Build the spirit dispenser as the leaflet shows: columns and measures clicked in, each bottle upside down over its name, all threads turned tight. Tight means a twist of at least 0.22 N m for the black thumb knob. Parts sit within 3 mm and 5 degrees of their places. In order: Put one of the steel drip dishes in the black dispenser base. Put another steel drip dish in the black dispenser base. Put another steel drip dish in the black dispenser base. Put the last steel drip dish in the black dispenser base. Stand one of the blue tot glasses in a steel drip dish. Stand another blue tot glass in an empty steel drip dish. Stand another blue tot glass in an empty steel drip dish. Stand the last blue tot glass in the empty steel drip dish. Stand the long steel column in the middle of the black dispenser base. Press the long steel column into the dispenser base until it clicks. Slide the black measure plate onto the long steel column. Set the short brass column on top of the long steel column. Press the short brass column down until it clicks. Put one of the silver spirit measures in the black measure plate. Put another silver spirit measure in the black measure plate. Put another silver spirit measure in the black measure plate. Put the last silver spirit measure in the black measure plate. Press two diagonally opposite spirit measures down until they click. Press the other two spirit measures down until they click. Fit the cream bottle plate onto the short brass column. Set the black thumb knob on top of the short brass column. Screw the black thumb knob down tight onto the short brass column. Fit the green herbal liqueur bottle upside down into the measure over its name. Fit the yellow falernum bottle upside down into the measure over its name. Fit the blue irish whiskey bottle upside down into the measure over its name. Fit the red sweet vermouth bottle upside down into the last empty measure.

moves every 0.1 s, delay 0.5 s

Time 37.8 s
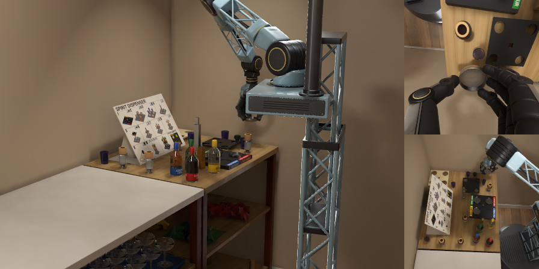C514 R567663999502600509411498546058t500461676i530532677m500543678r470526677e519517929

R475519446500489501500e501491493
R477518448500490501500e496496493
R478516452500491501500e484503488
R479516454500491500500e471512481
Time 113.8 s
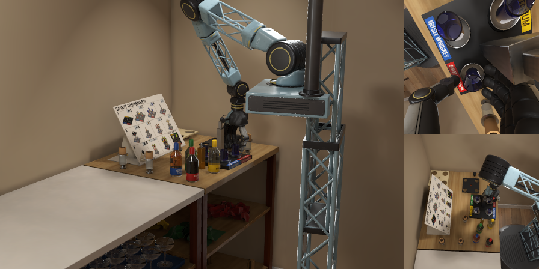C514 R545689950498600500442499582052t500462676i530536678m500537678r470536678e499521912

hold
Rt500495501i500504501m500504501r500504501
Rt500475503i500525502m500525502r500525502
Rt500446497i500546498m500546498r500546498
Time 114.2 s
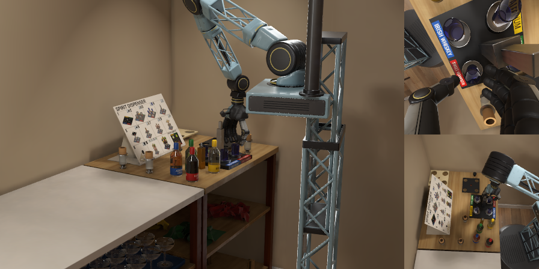C514 R546682950498600500442499582051t500462676i530536678m500537678r470536678e501515910

Rt500432485i500562490m500562490r500562490
Rt500440479i500552485m500552485r500552485
Rt500462481i500536484m500537484r500537484
Rt500481487i500522487m500522487r500522487
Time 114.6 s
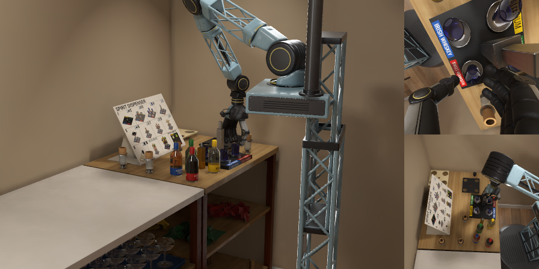C514 R546682950498600500442499582055t500460676i530538679m500538679r470538679e501516910

Rt500491493
Rt500497497
Rt500497497
R498495504500498500500t500507506i500495502m500496502r500496502
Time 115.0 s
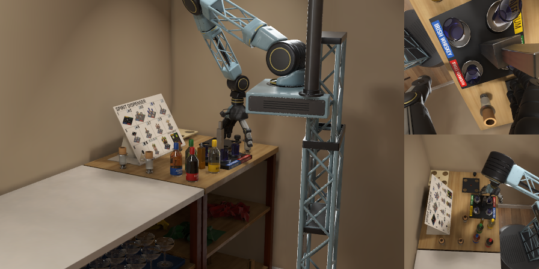C514 R546683950498600500442499582152t500393666i530602670m500602670r470602670e501516910

R496486512500495500500t500510509i500491505m500492505r500492505
R492481527500492500500t500512510i500489507m500489507r500489507
R487481543500491499500t500507506i500489508m500488508r500488508
R483485554500492499500t500506504i500495504
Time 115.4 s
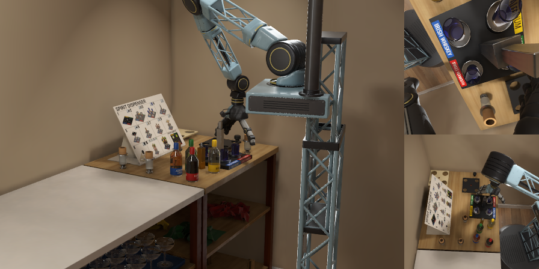C514 R546683950498600500442499582152t500381657i530618660m500618660r470618660e501516910

R482488560500493500500t500504503i500495504
R483491561500493500500i500499500m500499500r500499500
R483494561500492500500t500501501i500499501m500500501r500500501
R481502559501491500500t500501500i500499500
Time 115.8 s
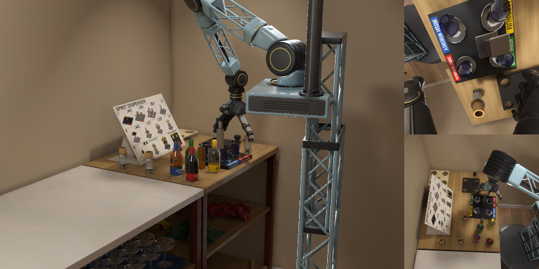C514 R543677957498600500436499577152t500390665i530609666m500610666r470610666e502513908

R482514557501489501500t500503502i500498502m500498501r500498501
R486528548501488501500t500501501i500501500m500498501r500498501
R490540534501489501500i500499501m500499500r500499500
R494540518501491501500t500499500e507533521
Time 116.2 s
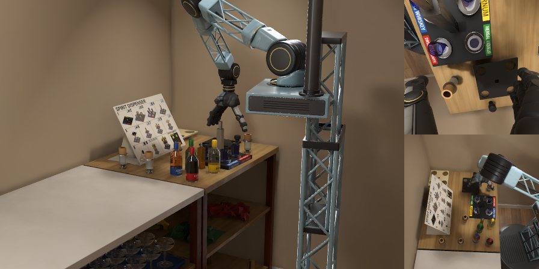C514 R536672982499600499428500569152t500395668i530604670m500603670r470603670e500519911

R497531507501494501500e506521514
R499519502e504510507
hold
hold
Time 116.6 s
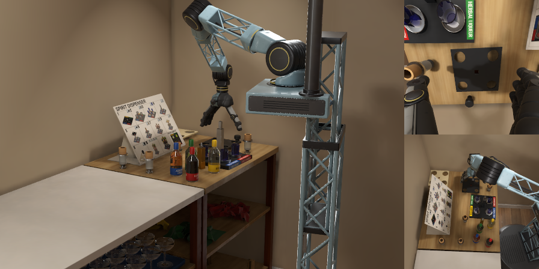C514 R529682999500600498417501555152t500396669i530604670m500602671r470602671e501538923

R500499499501499500500
hold
R500500500500500500500
R500500500
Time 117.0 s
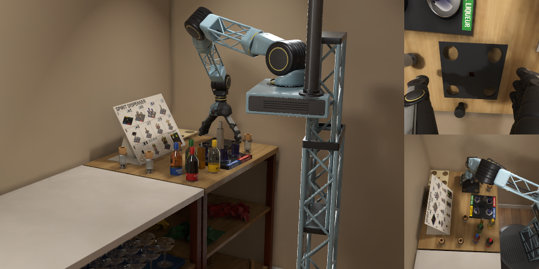C514 R528691999499600499414500551152t500395669i530603671m500602671r470602671e503544927

hold
hold
R500508500
R500516501
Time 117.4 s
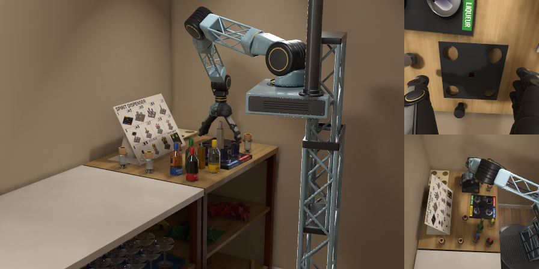C514 R528691999499600499414500550152t500395669i530603671m500602671r470602671e503544927

R501521501
R501521500501500501500
R500516499
R500511499
R500505500
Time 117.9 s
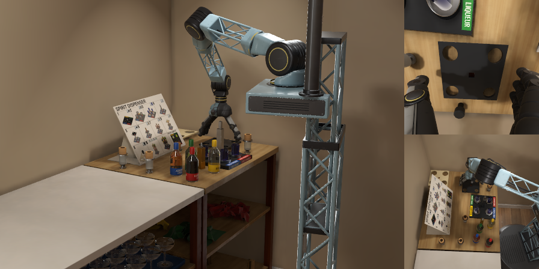C514 R528693999499600499414500550152t500395669i530603671m500602671r470602671e503546928

hold
hold
hold
Rt500507504i500498501m500499501r500499501
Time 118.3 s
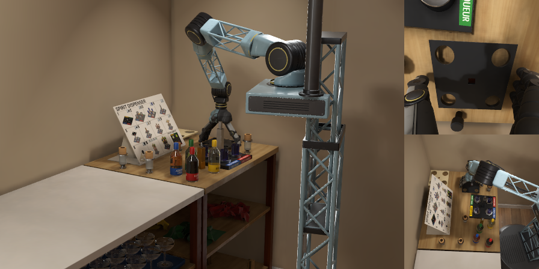C514 R528700999499600500414499550152t500395669i530603671m500602671r470602671e504551929

R500500500t500511506i500495504m500496503r500496503
Rt500513506i500491505m500492505r500492505
Rt500513504i500489506m500490506r500490506
Ri500488504m500488505r500488505
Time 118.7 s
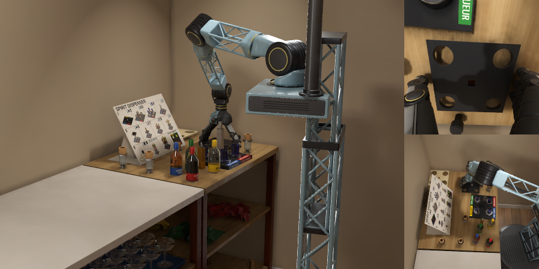C514 R528701999499600500414499550152t500395669i530603671m500602671r470602671e504551930

Rt500491496i500501500m500489503r500495502
Rt500497499i500499500m500499500r500499500
Rt500508504i500498501m500500501r500499500
R500499500t500520508i500491504m500500501r500493503
R500496500t500517507m500497502r500493503
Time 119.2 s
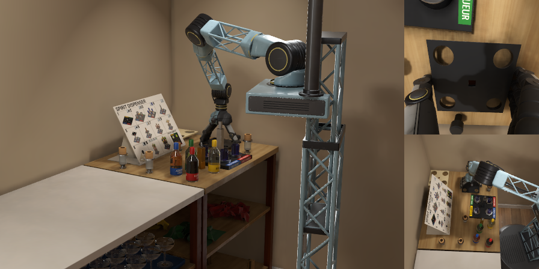C514 R528701999499600500414499550152t500407675i530595675m500596675r470596675e504551930

R499493500t500524509i500483506m500485505r500483506
R500492500t500522508i500482505r500482506
R500493500
R500496500i500485504m500489503r500485504
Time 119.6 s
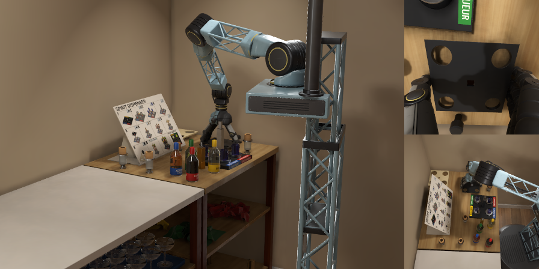C514 R529701999498600500414499551152t500405674i530593676m500593676r470593676e504551930

hold
Ri500488504m500491503r500487504
hold
hold
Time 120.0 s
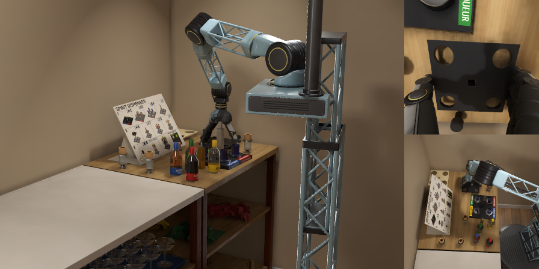C514 R528699999499600500414499550152t500406675i530590677m500591677r470590677e504550929

R500486499
R500471500e499480494
R500453500500501499500e499468490
R500444499
